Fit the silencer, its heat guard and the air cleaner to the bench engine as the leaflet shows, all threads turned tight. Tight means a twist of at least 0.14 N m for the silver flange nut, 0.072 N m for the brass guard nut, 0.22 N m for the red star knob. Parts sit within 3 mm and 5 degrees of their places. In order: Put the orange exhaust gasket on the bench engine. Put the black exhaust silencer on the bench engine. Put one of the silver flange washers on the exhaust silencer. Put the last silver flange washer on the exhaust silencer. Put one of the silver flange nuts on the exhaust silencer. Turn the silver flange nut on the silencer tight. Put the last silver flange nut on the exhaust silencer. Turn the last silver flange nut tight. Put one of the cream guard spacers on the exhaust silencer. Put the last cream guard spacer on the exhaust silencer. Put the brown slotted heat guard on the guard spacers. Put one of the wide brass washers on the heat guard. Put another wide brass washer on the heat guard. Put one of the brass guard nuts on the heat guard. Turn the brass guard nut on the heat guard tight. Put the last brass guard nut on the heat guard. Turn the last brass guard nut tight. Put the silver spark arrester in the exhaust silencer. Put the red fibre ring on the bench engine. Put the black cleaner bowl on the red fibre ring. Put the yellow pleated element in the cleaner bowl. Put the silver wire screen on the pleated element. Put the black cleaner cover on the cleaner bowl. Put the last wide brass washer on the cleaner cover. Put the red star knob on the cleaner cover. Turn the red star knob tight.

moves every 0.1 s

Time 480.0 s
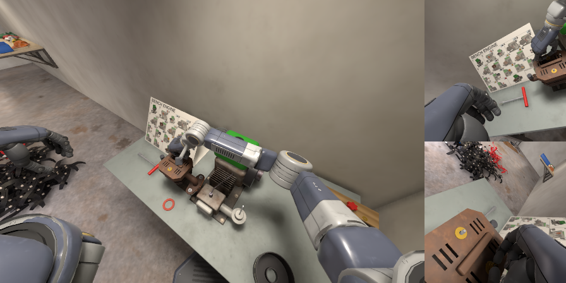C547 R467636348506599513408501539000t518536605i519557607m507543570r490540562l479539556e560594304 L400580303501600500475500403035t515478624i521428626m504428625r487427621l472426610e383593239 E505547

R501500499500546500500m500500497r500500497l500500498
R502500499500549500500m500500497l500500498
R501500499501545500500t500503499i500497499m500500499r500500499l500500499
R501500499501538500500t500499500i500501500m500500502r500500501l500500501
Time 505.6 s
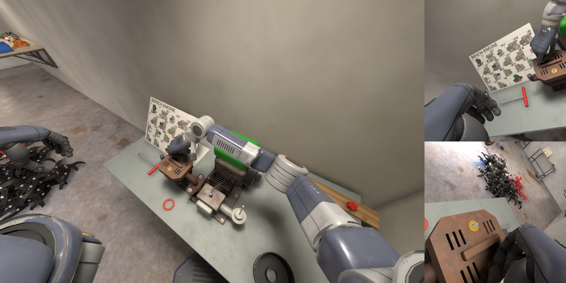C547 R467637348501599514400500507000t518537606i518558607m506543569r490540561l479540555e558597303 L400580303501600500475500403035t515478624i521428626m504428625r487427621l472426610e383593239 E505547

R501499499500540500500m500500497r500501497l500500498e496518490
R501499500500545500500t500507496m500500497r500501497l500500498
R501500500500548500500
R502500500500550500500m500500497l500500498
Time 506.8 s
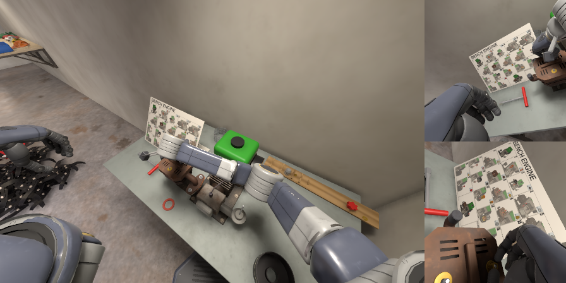C547 R467636347514599503476500597004t518533606i518561607m507543567r490541559l478540554e542602299 L400580303501600500475500403035t515478624i521428626m504428625r487427621l472426610e383593239 E505547

Rt500499500m500500506r500498503l501499504
Rm500500505r500498503l501499504
R501500498m500500503r500500502l500500503
Rr500500502
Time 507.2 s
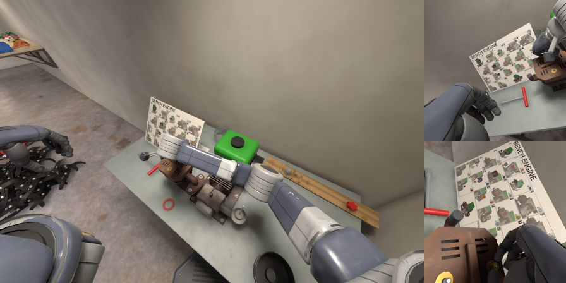C547 R467637347514599503476500597005t518532606i518562607m507543573r490539563l479539558e542602299 L400580303501600500475500403035t515478624i521428626m504428625r487427621l472426610e383593239 E505547

Rm500500501r500500502
Rr500500502
R501499499500495500500
R500499500500474500500r500501501e521501503
R500499500500455500500
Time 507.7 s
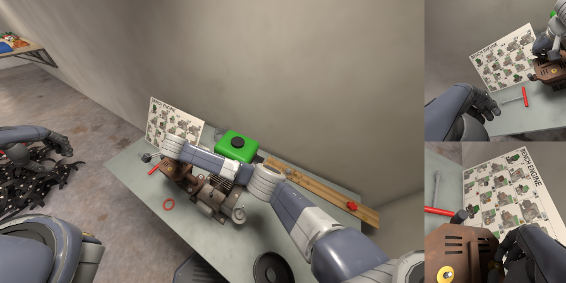C547 R467637347513599505459501591005t518532606i518562607m507543574r490540565l478539559e546602299 L400580303501600500475500403035t515478624i521428626m504428625r487427621l472426610e384593239 E505547

R502499500500450501500
R501499499500451501500t500501501i500499501
R500499499500453501500t500504501i500496501
R500499499500455501500
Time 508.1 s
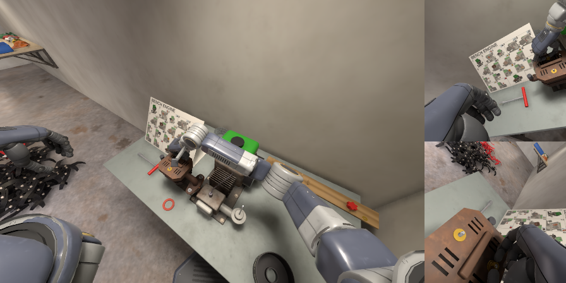C547 R467637348508599512412501548004t518533606i518561608m507543574r490540566l478539559e556602300 L400580303501600500475500403035t515478624i521428626m504428625r487427621l472426610e383593239 E505547

R500499499500460501500t500504500i500496500e501485509
R500498500500470501500t500499499i500499499
Rt500502498i500497498m500501499r500500499
R501499499500511500500t500505496i501494496m500500497r500500497l501500497
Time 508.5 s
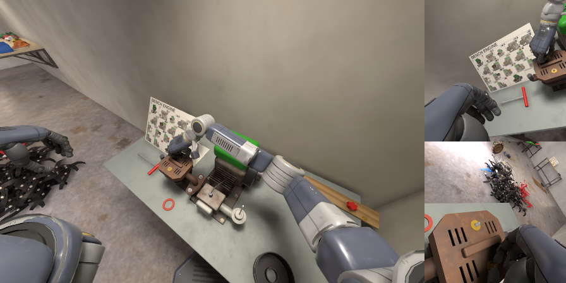C547 R466637348500599514400500498001t518535606i518558608m507543573r490540566l478539559e556598303 L400580303501600500475500403035t515478624i521428626m504428625r487427621l472426610e383593239 E505547

R501499498500531500500t500506496
R502499498500540500500t501507497i501493497m500500497r500500497
R502500498500543500500m500500497r500500497l501500498
R501500498501547500500m500500497l500500498
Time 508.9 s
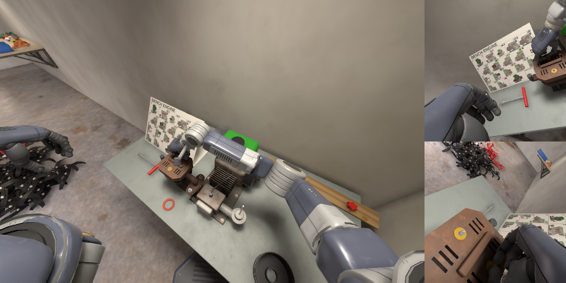C547 R467636348507599511414501550000t517536606i518557608m507543570r490540562l479539556e557601301 L400580303501600500475500403035t515478624i521428626m504428625r487427621l472426610e383593239 E505547

R501500499500550500500m500500497r500500497l500500498
R501500499500547500500t501503499i501496498m500500499r500500499
R501500499501540499500t500500499i500500499m500500502r500500501l500500501
R501500499501515499500t500498500i500502500m500500502
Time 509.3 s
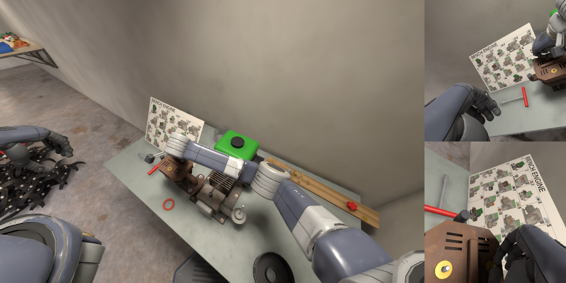C547 R467636348512599505459500591000t517536606i519557608m507543567r491540560l479539554e545601300 L400580303501600500475500403035t515478624i521428626m504428625r487427621l472426610e383593239 E505547

R500500499500477500500t500497500i499504500
R502501499500455500500t500497500r500500501e532503502
R502500499500451500500
R501499499500452500500t500504501i500496500m499500505r500500505l500500504
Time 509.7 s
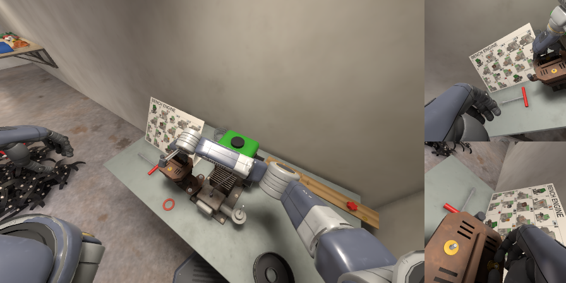C547 R467637348510599509430501571004t517533605i518560608m507543569r491540562l479539555e555602300 L400580303501600500475500403035t515478624i521428626m504428625r487427621l472426610e383593239 E505547

R500499499501453500500
R499498499501455501500e503489506
R500498499500464501500t500498499i500499499
R501498499500475501500t501502498i501497498m500501500r499501499l500500499e494490506
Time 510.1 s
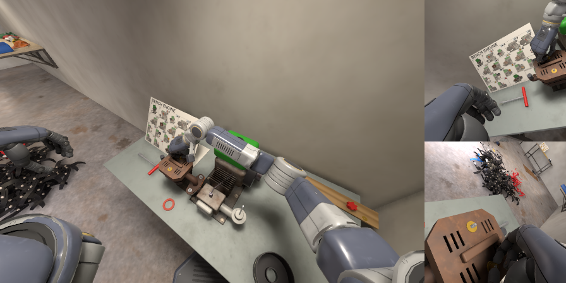C547 R466637348501599514400500506000t517535607i518557608m506543574r491540566l479539559e557599302 L400580303501600500475500403035t515478624i521428626m504428625r487427621l472426610e383594239 E505547

R501499499500496501500t501505496i501494496m500500497r500500497l500500497
R501499500500521500500t501507497i501493496l501500497
R501500498499536500500m500500497r500500497e501515492
R502500498500543500500t501507497i501493497m500500497r500500497l501501498e492519489
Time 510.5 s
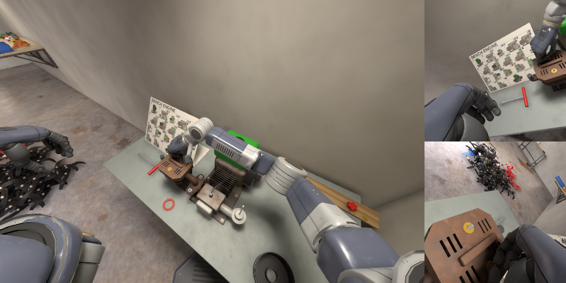C547 R466637348504599513404500526000t517536606i519556607m506543571r490540563l479539556e558600301 L400580303501600500475500403035t515478624i521428626m504428625r487427621l472426610e383593239 E505547

R502500498500546500500m500500497r500500497l501501498
R501500498500549500500m500500497r500500497l500500498
R501500499500550500500t501505498i501494497l500500499
R501500499500544500500t500502499i500498499m500500501r500500501
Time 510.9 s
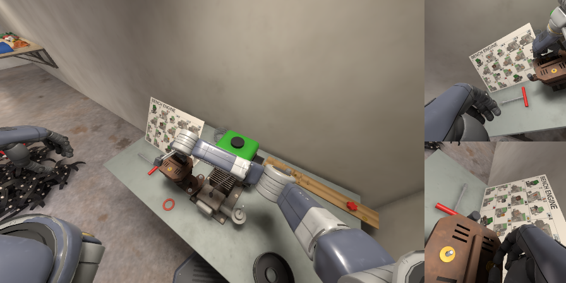C547 R467637348511599507446500584000t517536606i519556608m506543567r491540560l479540554e549604299 L400580303501600500475500403035t515478624i521428626m504428625r487427621l472426610e383593239 E505547

R501500498500530499500t500499500i500501500l500500501
R501500499500496499500t500498500i500503500
R501501499500463499500t500496501i499504500e527502503
R502500499500451500500
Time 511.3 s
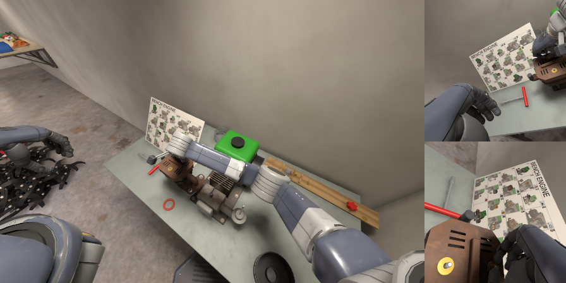C547 R467637348512599507444501583003t517534606i518559608m506543569r491540562l479540555e550604299 L400580303501600500475500403035t515478624i521428626m504428625r487427621l472426610e384593239 E505547

R502499499501451500500t500499500i500499500m500500503r500500502l500499503
R500499499501452500500t501505500i501496500m500500505r499500505l500499505
R499499499500453501500m500500505l500499504
R500498499500458501500i500501500
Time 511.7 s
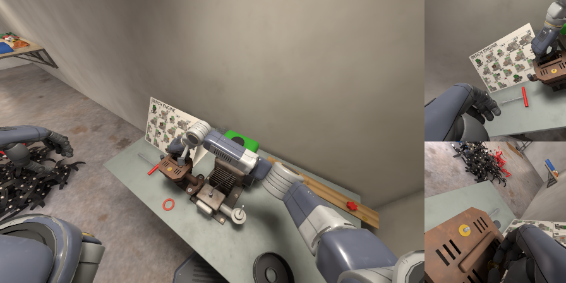C547 R466637348505599513403501525000t517535607i519558608m506543573r490540566l478539559e556602300 L400580303501600500475500403035t515478624i521428626m504428625r487427621l472426610e383593239 E505547

R501498499500469501500t500499499i500499499r500501500
Rt500502498i500496498m500500499r500501498l501500499
R501499499500511500500t500505496i501492496m500500497r500500497l501500497
R501499499500531500500r500500497e508505497
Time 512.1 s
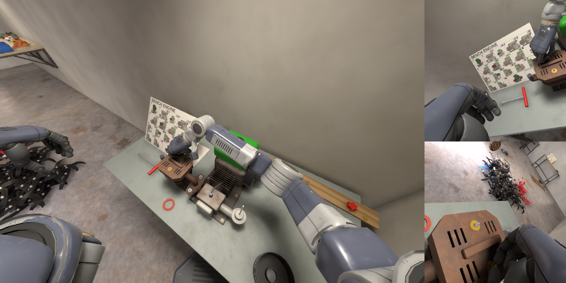C547 R466637348501599514400501506000t518536606i519557607m506543573r490540565l479539559e556601301 L400580303501600500475500403035t515478624i521428626m504428625r487427621l472426610e383593239 E505547

R501499499500540500500t501506497i502493497m500500497r500500497
R502499499500543500500i501493497m500500497r500500497l501501497
R502500499500546500500m500500497r500500497
R501500499500549500500t501506497i501492496m500500497r500500497
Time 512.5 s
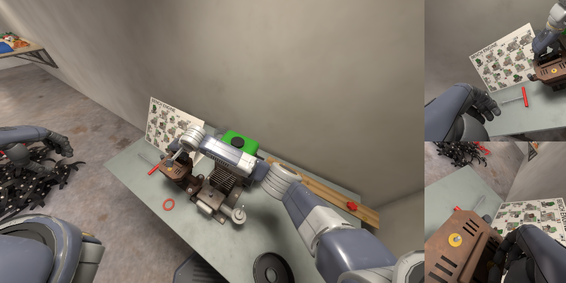C547 R467637348510599510424501565000t518536605i518557608m506543569r490540561l479540555e554603300 L400580303501600500475500403035t515478624i521428626m504428625r487427621l472426610e383593239 E505547

R501500499501547500500t500503499i501496498m500500499r500500499
R501500499501540500500t500501500i501500500m500500502r500500502l500499502e470494500
R501500498500515500500t500499500i500502500m500500502r500500502
R501500499500477500500t501497500i500504500
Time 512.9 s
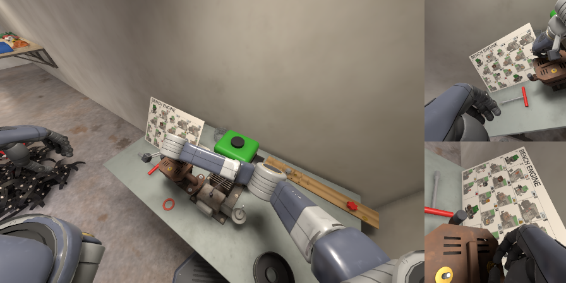C547 R467636348513599505466500594000t517535606i519557608m506543569r490540562l479539556e545602299 L400580303501600500475500403035t515478624i521428626m504428625r487427621l472426610e384593239 E505547

R501500499500454500500t501496501
R502499499500450500500t500497500e529499502
R501499499500452500500t500504501i500497500m500500505r500500504l500500503
R500499499500454501500
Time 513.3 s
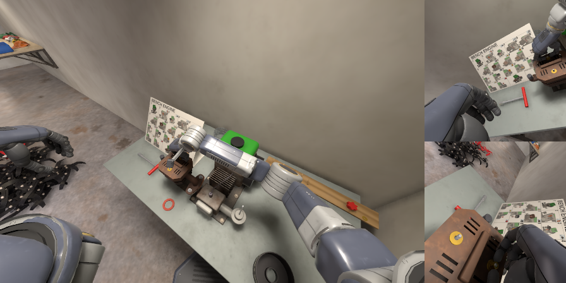C547 R467637348508599512413501550004t518533606i519560608m506543571r490540563l479539557e556603300 L400580303501600500475500403035t515478624i521428626m504428625r487427621l472426610e383593239 E505547

R499499499500455501500i499499500e503489507
R500498500500463501500t500499500i500499500
R500498499500475501500t500501498i500497498m500500499e495489506
R500499499500497501500t500503497i501495497m500500497r500500497l501501498
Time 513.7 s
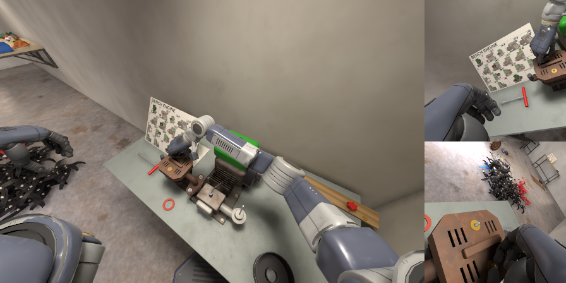C547 R466637348501599514400501501001t518535607i519558608m506543574r490540566l479539559e556598303 L400580303501600500475500403035t515478624i521428626m504428625r487427621l472426610e383593239 E505547

R501499499500521500500t500504497i501495497
R502499498500536500500t500505498i501495498m500500497r500500497l501500497e504510494
R502499499500542501500t501505498i501494498m500500497r500500497l500500498
R501499499500544500500t501506498i501493497m500500497r500500497l500500498
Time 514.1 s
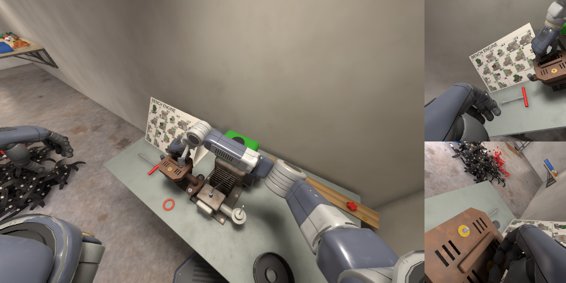C547 R467637348506599513409500542000t517536605i519557608m506543570r490540562l479539556e558601301 L400580303501600500475500403035t515478624i521428626m504428625r487427621l472426610e383593239 E505547

R501500499500547500500i501492496m500500497r500500497l500500498
R501500499500550500500t501505498i501493497l500500498
R501500499500545500500t500502499i500498499m500500501r500500501l501500500
R501500499501533500500t500499500i500501500l500500501
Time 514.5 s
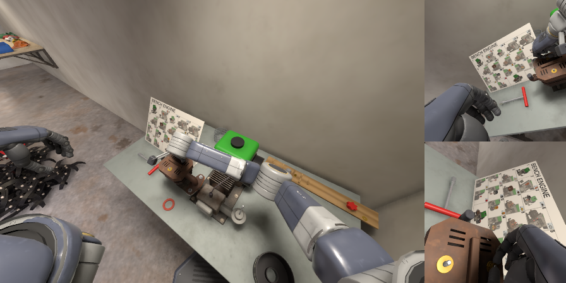C547 R467637348513599506458500591000t517536606i519556608m506543568r490540560l479539554e547602300 L400580303501600500475500403035t515478624i521428626m504428625r487427621l472426610e383594239 E505547

R501500499500500500500t500498500i500503500e501498502
R501500499500465500500t501497500i500504500l500500501e527501504
R502499499500451500500
R502499499500450500500t500498500
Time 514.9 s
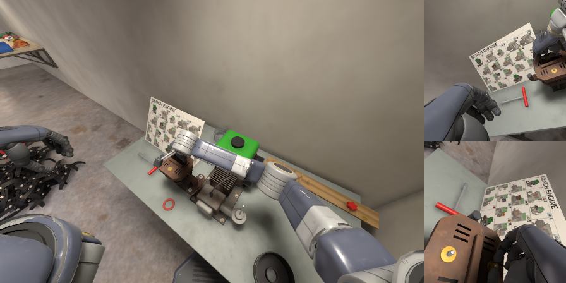C547 R467637348511599509438500579003t518533606i519560608m506543569r490540561l479539556e554602300 L400580303501600500475500403035t515478624i521428626m504428625r487427621l472426610e384593239 E505547

R501499499500452500500t500504501i500496500m500500505r500500505l500500504
R500499499500454500500
R499498499500458501500e501487507
R500498499500468501500t500501500i500500499
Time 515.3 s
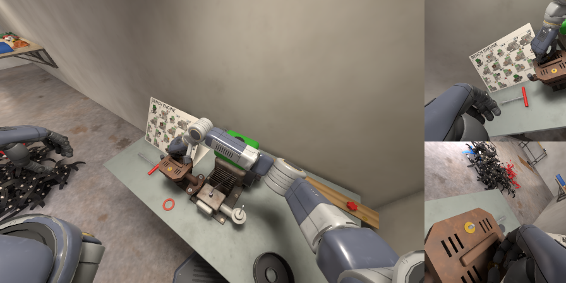C547 R466637348503599514401501512000t518535607i518558609m506543574r490540566l478539559e558599302 L400580303501600500475500403035t515478624i521428626m504428625r487427621l472426610e383593239 E505547

R501498499500482501500t500501498i500497498r500501499
R501499499500506501500t500504496i501494496m500500497r500500497l500500498
R501500499500528500500t500506496i501492496l501500497
R501500499500540500500m500500497r500500497e499516491
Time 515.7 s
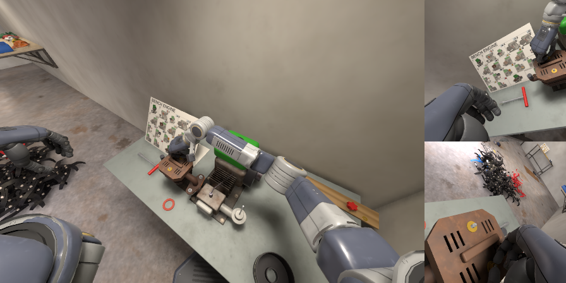C547 R466637348503599514402501517000t517536606i519557607m506543572r490540564l479539558e558599302 L400580303501600500475500403035t515478624i521428626m504428625r487427621l472426610e383593239 E505547

R502499499500544500500t501507497m500500497r500500497l501501497
R502500499500547500500i501493497m500500497r500500497
R502500499500550500500m500500497r500500497l500500498
R501500499500548500500t501504498i501496498m500500499r500500499
